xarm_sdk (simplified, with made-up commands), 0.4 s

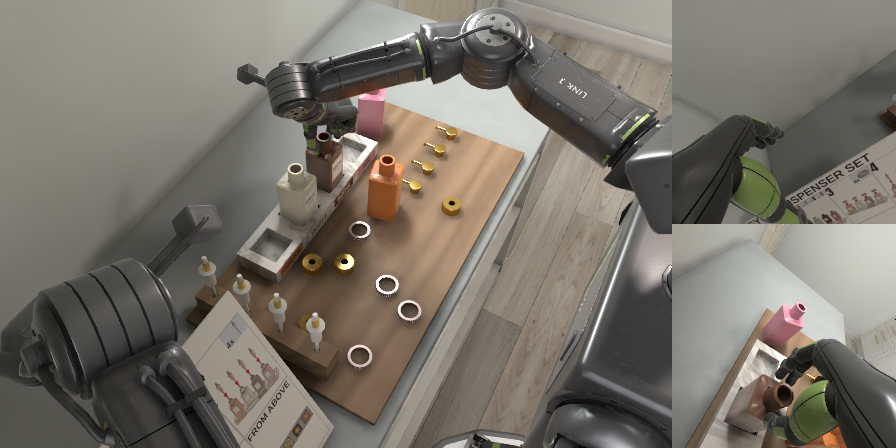R 592 -234 145, 2 -2 -100, -6 -100 2, 40, tips 15 19 124, 24 75 126, 6 75 125, -10 40 64, -22 40 57. L 467 355 411, 0 0 -100, -100 0 0, 96, tips 15 12 123, 21 -106 124, 4 -106 125, -13 -107 122, -28 -104 102. Base. Camera 158 455 920, 32 -54 -78, -86 -51 -1
right.set_servo_cartesian([592.5, -234.3, 144.8, 178.9, -1.1, -3.5])
right.set_gripper_position(358)
right.move_thumb(15.5, 19.1, 124.4)
right.move_index(23.9, 74.7, 125.6)
right.move_middle(6.0, 74.5, 124.8)
right.move_ring(-10.0, 40.4, 63.7)
right.move_little(-21.8, 39.8, 57.4)
left.set_servo_cartesian([467.0, 355.4, 411.0, 179.9, -0.2, -89.9])
left.set_gripper_position(850)
left.move_thumb(15.0, 12.0, 123.1)
left.move_index(21.1, -105.7, 124.2)
left.move_middle(4.0, -106.2, 125.3)
left.move_ring(-12.6, -106.9, 121.5)
left.move_little(-28.2, -104.4, 102.2)
base.move(0.0, 0.0, 0.0)

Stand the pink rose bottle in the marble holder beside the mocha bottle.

right.set_servo_cartesian([593.3, -238.6, 165.2, 179.8, 0.0, -0.9])
right.set_gripper_position(375)
right.move_thumb(15.4, 18.1, 124.4)
right.move_index(23.9, 75.7, 125.6)
right.move_middle(6.0, 75.5, 125.8)
right.move_ring(-10.0, 40.4, 65.8)
right.move_little(-21.7, 39.7, 59.0)
left.set_servo_cartesian([467.1, 355.3, 411.0, 179.9, -0.2, -89.9])
left.move_thumb(15.0, 11.9, 123.1)
base.move(0.0, 0.1, 0.0)
